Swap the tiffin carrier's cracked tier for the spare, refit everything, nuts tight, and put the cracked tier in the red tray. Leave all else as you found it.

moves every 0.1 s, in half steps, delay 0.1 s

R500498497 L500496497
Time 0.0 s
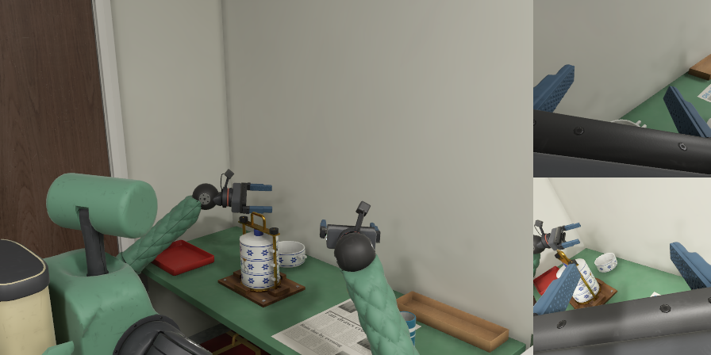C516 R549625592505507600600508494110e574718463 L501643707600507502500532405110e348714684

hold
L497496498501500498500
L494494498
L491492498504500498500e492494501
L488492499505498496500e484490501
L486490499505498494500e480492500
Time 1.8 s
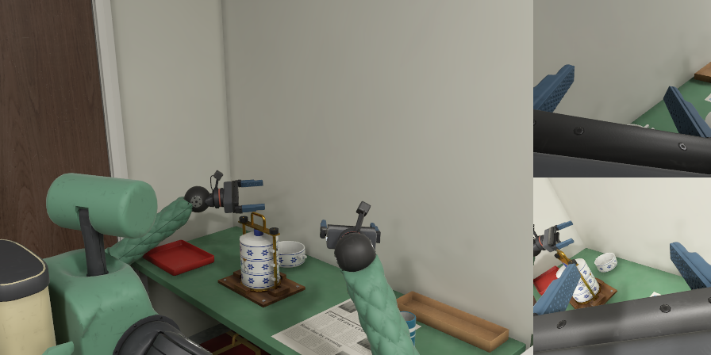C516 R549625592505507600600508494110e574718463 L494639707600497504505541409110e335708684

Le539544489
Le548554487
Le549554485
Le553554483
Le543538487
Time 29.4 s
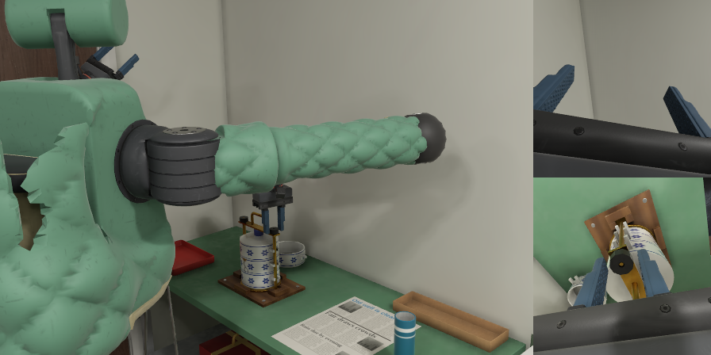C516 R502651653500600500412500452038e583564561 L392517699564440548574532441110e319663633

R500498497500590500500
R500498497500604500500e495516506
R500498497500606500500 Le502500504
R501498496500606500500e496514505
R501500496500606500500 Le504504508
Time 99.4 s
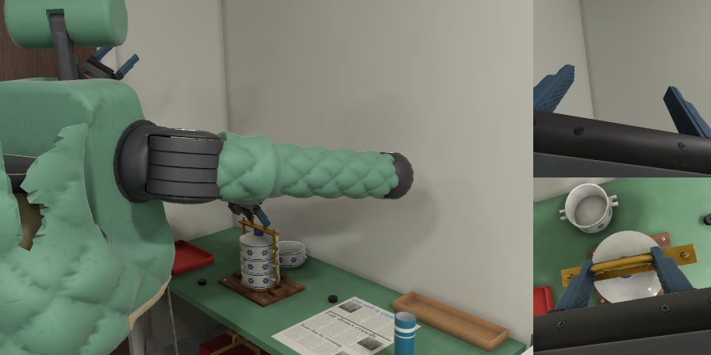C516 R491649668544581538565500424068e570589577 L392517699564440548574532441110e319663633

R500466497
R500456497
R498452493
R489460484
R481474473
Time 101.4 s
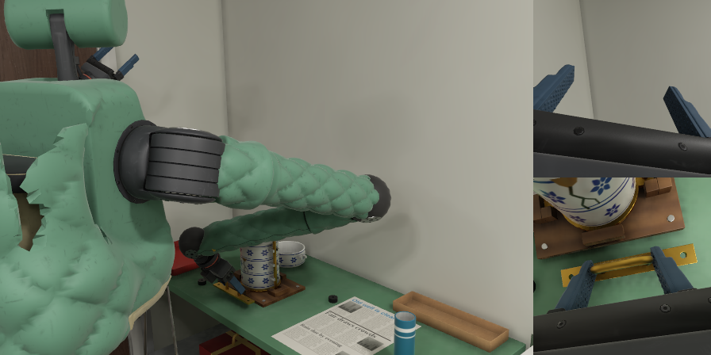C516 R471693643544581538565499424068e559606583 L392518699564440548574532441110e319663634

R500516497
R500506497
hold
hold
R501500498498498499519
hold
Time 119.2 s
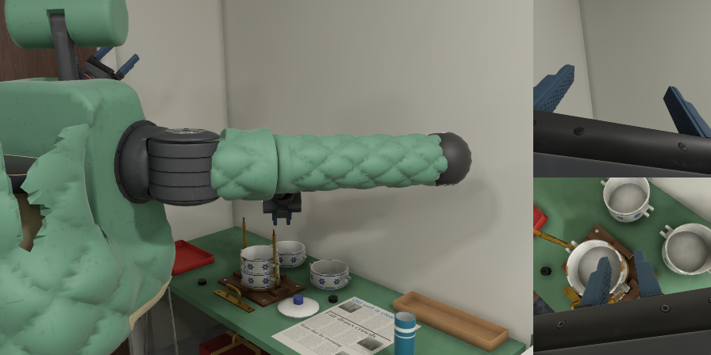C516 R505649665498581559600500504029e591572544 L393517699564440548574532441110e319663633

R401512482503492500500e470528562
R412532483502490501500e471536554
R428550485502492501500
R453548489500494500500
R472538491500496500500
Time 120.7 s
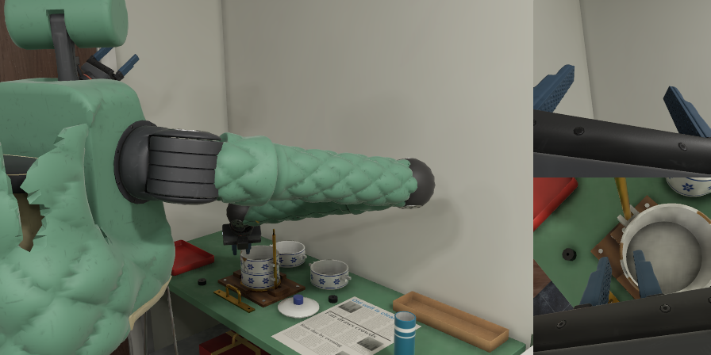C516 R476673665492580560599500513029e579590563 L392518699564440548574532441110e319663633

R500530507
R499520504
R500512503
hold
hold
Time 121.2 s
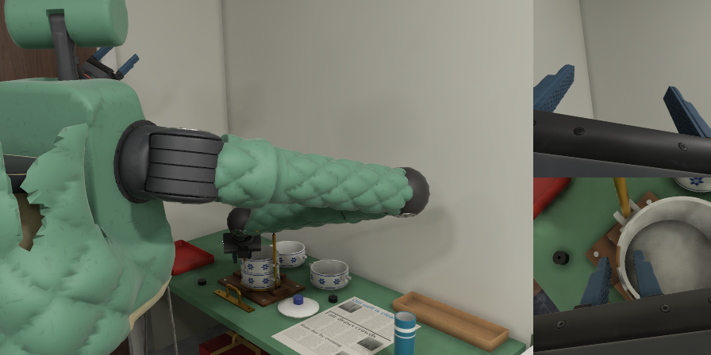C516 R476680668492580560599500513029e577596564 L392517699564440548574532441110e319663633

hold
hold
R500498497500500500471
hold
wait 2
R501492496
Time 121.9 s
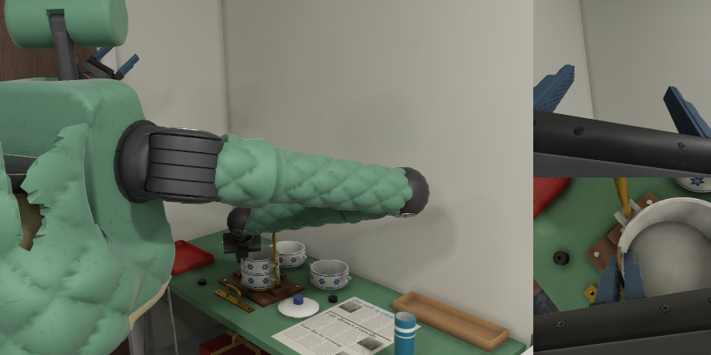C516 R476680668492580560599500513007e576596564 L392517699564440548574532441110e319663633

R501474496e500486507
R500452497e504472508
R500432497e507460508
R501424496e507456508
R501418496e508452506
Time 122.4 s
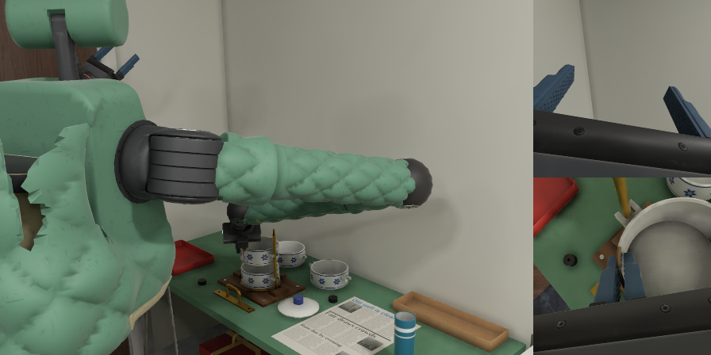C516 R476670668492580560599501513007e578591564 L392517699564440548574532441110e319663633

R502422497e505456506
R501422498e506456505
R500424497e504460505
R500420497e504456505
R496420502e500456510
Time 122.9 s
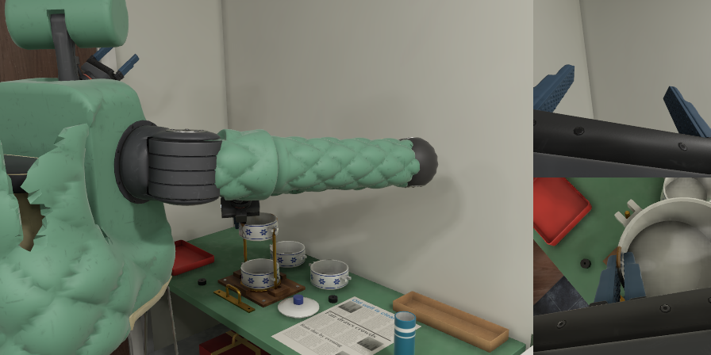C516 R475650668492580560599501513007e580578564 L392517699564440548574532441110e319663633

R477426513e487460530
R455432529501496498500e474462551
R435446546501494498500e454476573
R419464556501492498500e443486585
R411486560501492498500e435498588
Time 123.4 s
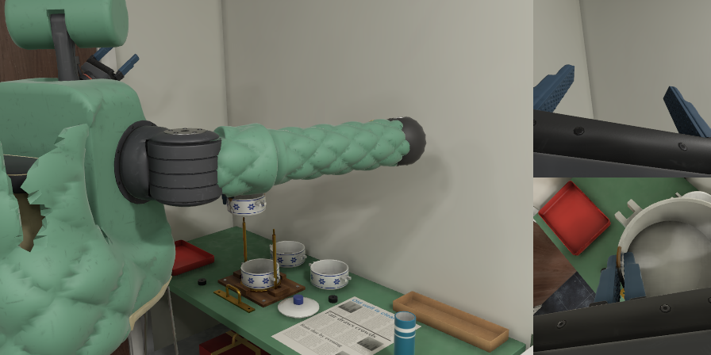C516 R464633676490580559599500516007e576568574 L392517699564440548574532441110e319663633

R412506559501492498500e430512585
R419532553501492498500e433530574
R425550551503492500500e430542568
R432562546503492500500e432548559
R433566544501492498500e429550556
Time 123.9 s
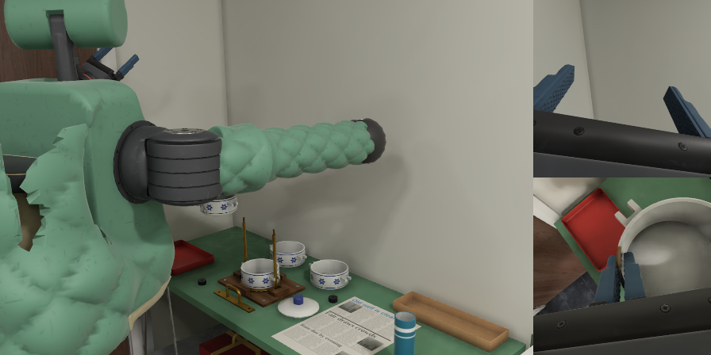C516 R441641692485580559597500524007e558572595 L392518699564440548574532441110e320663634

R433568544501492498500e427552552
R430572545500492500500e424554550
R430570545501494498500e421550547
R434568543501494498500e419550543
R431570543501492498500e416550541
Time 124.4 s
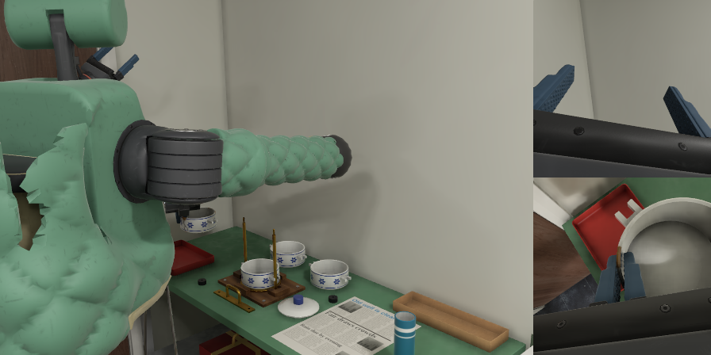C516 R422661706481580557595500531007e539584608 L392518699564440548574532441110e320663634

R436568544503492500500e414550537
R437566542503494500500e412548533
R440562539501494498500e411544530
R452550529e423536524
R470532520501498498500
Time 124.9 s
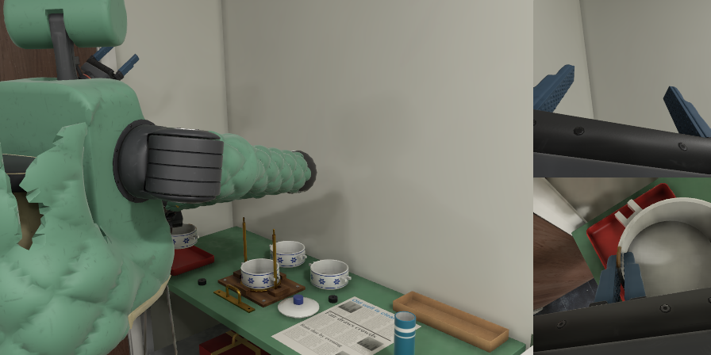C516 R404680718477580556593500537007e517596617 L392518699564440548574532441110e320663634

R488512509
hold
hold
hold
R506514495501496498500
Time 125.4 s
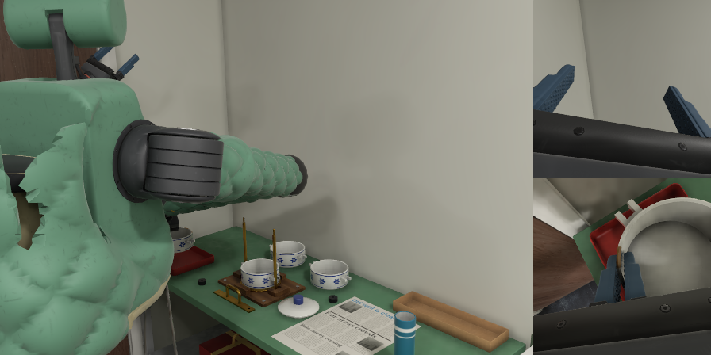C516 R401683721477580556593500538007e511599619 L393517699564440548574532441110e320663634

R509532495
R506540495
R504540495
R501528496e480520500
R502516497e483512502
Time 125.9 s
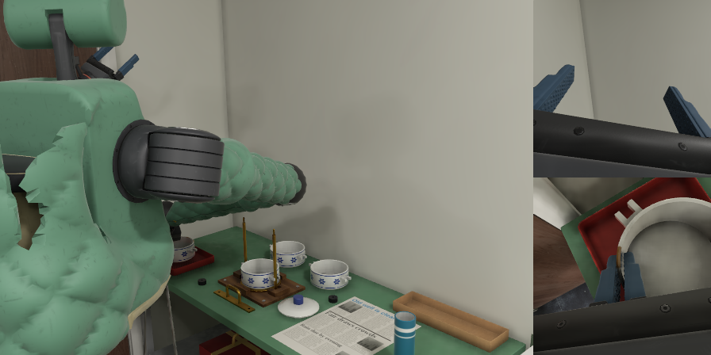C516 R402693720476580555592500540007e510604617 L392518699564440548574532441110e320663634

R501504496e486506502
Re488502503
R501496496502498501500
hold
hold
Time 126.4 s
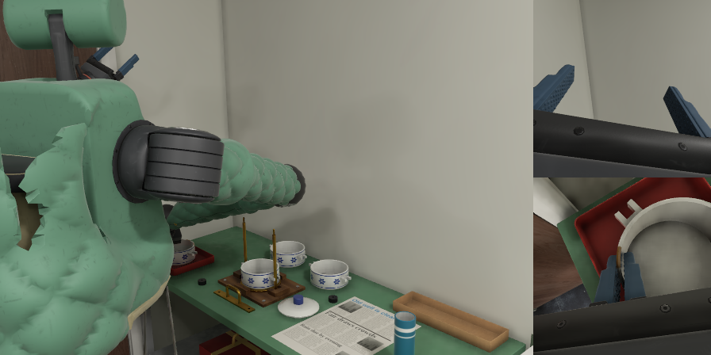C516 R402694720476580556592500540007e510605617 L392518699564440548574532441110e320663634

R501498498500500500521
hold
hold
hold
hold
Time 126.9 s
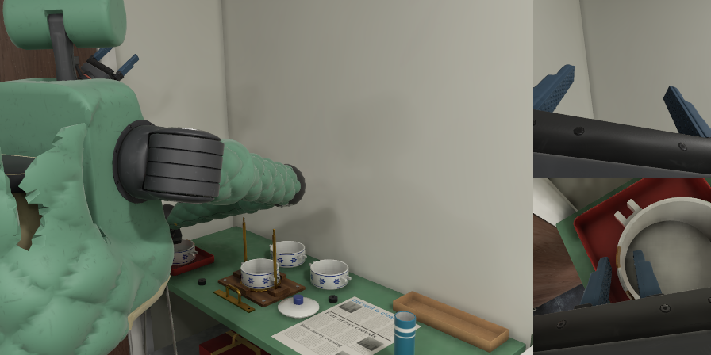C516 R402695720476580555592500540028e510605617 L392518699564440548574532441110e320663634

hold
R501492496
R503476490
R506456482
R514436478
R522422481e530458500
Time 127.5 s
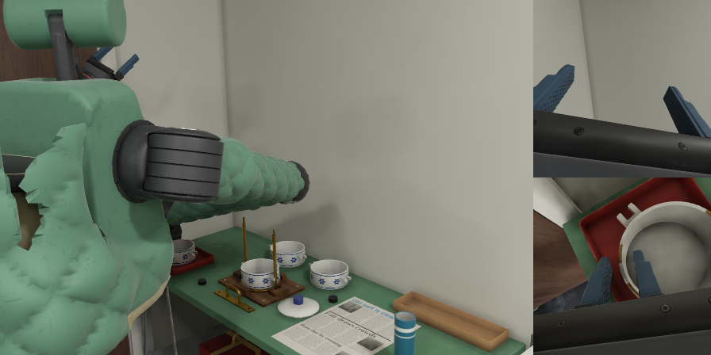C516 R403689718476580555592500540028e512603617 L392518699564440548574532441110e320663634

R536420505500502500500e525450504
R552428530500504500500e518452506
R569446538500504500500e523464500
R587458534500504500500e536472490
R597476514500504500500e546484480
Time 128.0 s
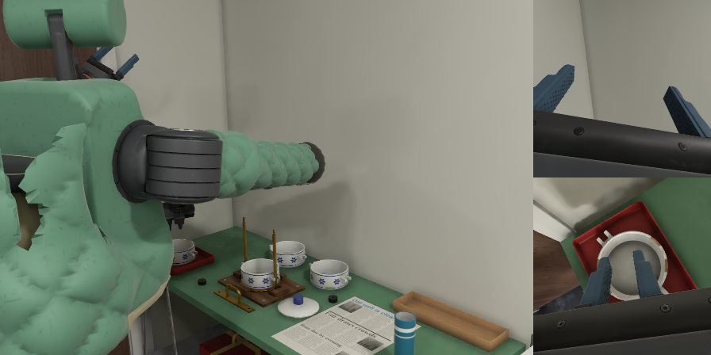C516 R417671723477579556593500538028e523590616 L392518699564440548574532441110e320663634

R608488497500504500500e559486469
R609496486499504502500e560494465
R607496486500504500500e555498464
R605498488500504500500e554494463
R605498488500504500500e551494463
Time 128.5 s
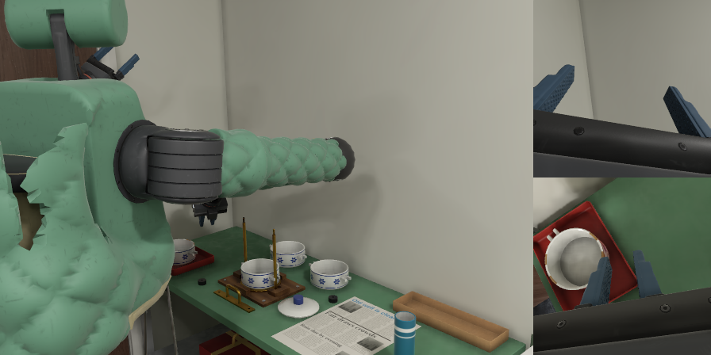C516 R445669723479580557594500534028e540586607 L393517699564440547574532441110e320663634

R608498487500504500500e550492461
R607498486500504500500e546492463
R607498486e544492463
R603500484500504500500e540498460
R602504475e541500456
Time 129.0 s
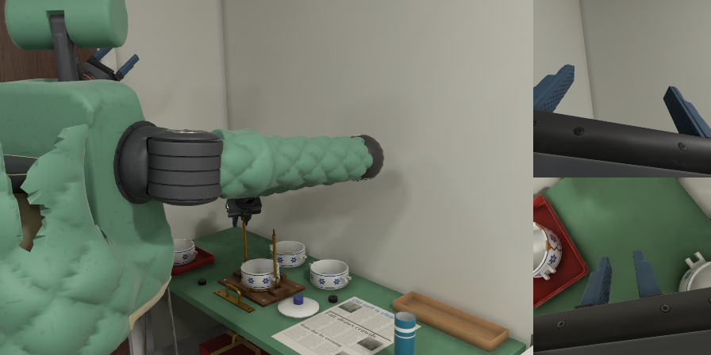C516 R475669720481579558595500531028e556582595 L392518699564440548574532441110e319663634

R595512462500504500500e540500458
R587522449500504500500
R569526442500504500500
R547524448
R526518462500502500500
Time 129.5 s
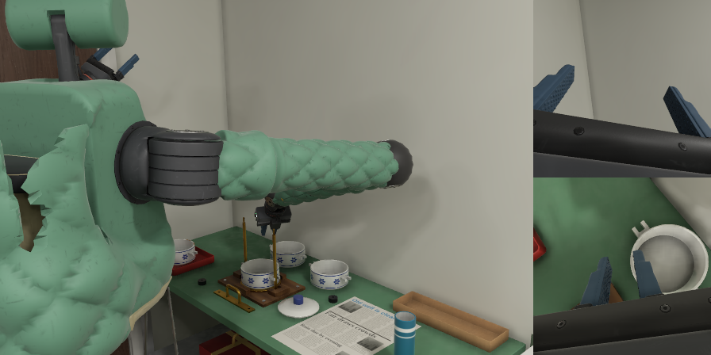C516 R498675709483579558596500527028e570583579 L393517699564440548574532441110e319663634

R510508480
hold
hold
hold
R500516503e484510518
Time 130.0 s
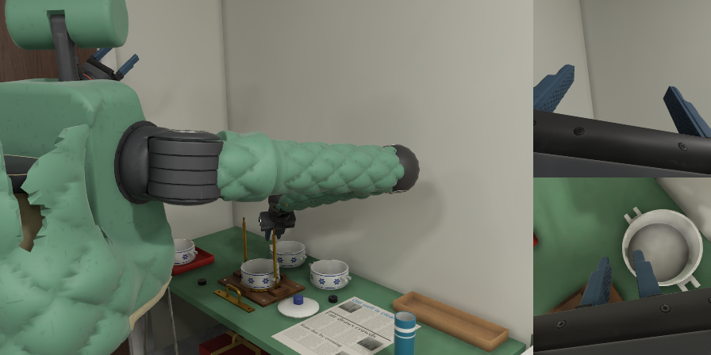C516 R500677706484579558596500527028e573585575 L392518699564440548574532441110e319663634

R499536512e476522525
R495550516e468534531
R493554520e465534536
R494546518
R496540512
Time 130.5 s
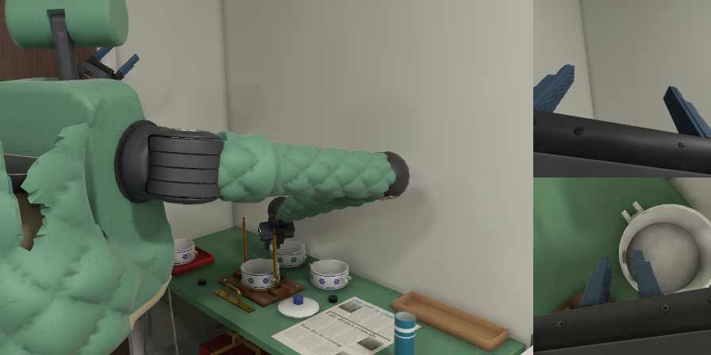C516 R499688710484580558596500527028e568590579 L392518699564440548574532441110e319663633

R498530506
R499520504
R499512502500502500500
hold
hold
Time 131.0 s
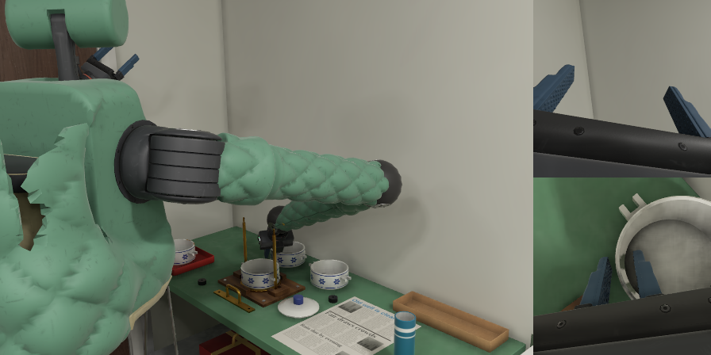C516 R498696713484580558597500526028e565595582 L392517699564440548574532441110e319663633

hold
hold
hold
R500496497500500500472
hold
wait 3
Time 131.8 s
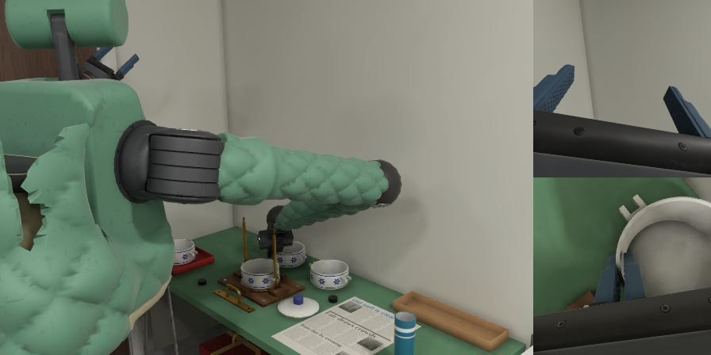C516 R498695713484580558597500526007e564595582 L392517699564440548574532441110e319663633

hold
R501486496
R501466496
R500438490e508466503
R500416477e518456493
R501404466e527452481
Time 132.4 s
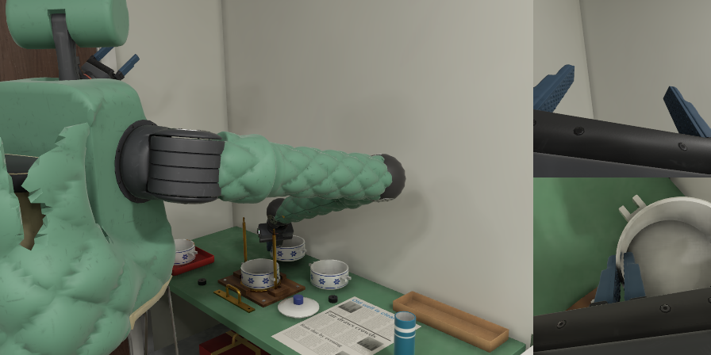C516 R498687712484580558597501526007e566591581 L393518699564440548574532441110e319663633

R499402452e530448478
R500402444e531448473
R501404443e530452468
R500406444e527452468
R497406442e526454467
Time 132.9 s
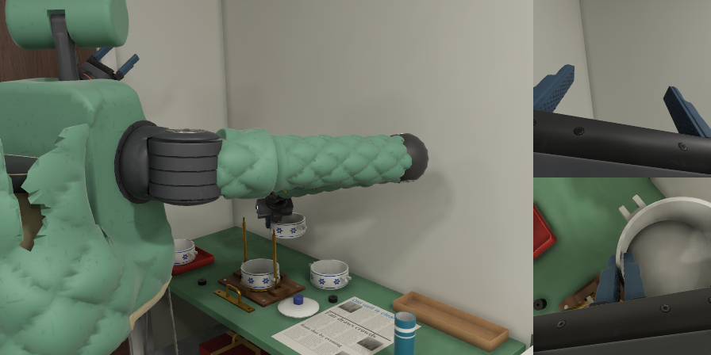C516 R498662699484580558597500526007e577577571 L392517699564440548574532441110e319663634

R488412437e524462465
R475418431e519466469
R460432427500500500500e514472478 Le500498503
R448446423500502500500e506484489
R437468424e502498497
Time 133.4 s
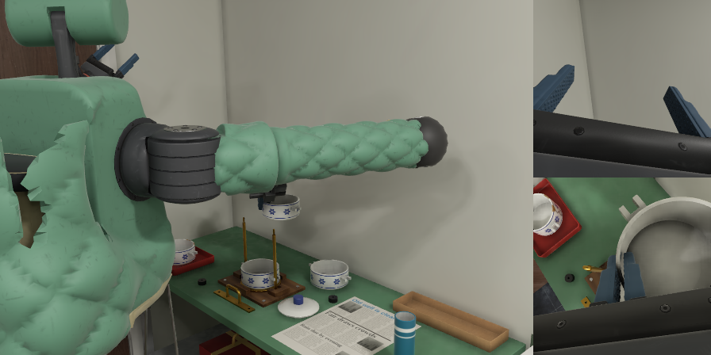C516 R492641681484580558597501525007e584566560 L392518699564440547574532441110e318662633

R433480433e497504508
R438496442e491514515
R453500456e492514514
R471500472e493508512
R488500486501500498500
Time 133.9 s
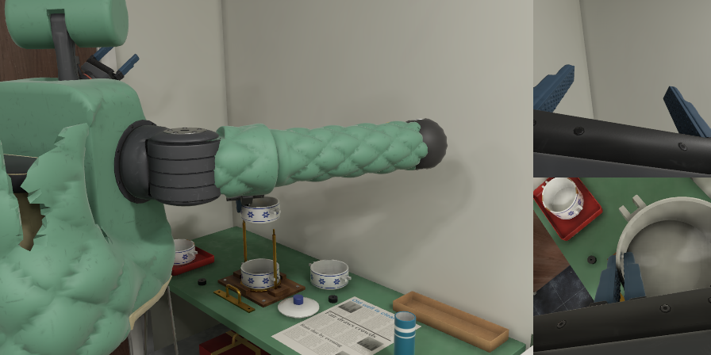C516 R477639667484580558597501525007e584567560 L392517699564440548574532441110e319663634

hold
hold
R500516497
R500538497501500496500
R501550498
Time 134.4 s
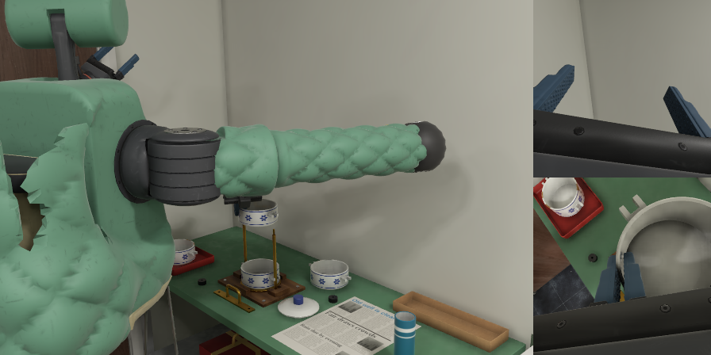C516 R476642666485580558597500525007e583569561 L392517699564440548574532441110e319663633

R501548498e493530510
R501540496e495524506
R501528496e492524507
R501514496e496512505
Re494504508
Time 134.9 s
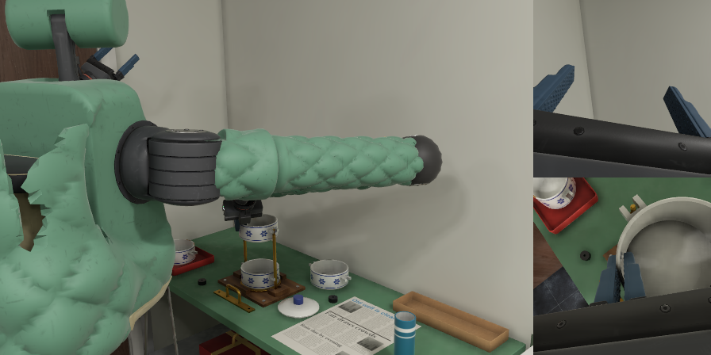C516 R476654666486580558597500525007e582577562 L392517699564440548574532441110e319663634

hold
R502494497501500498500
R502496497
R502500497501502498500
R502506497
R500508497
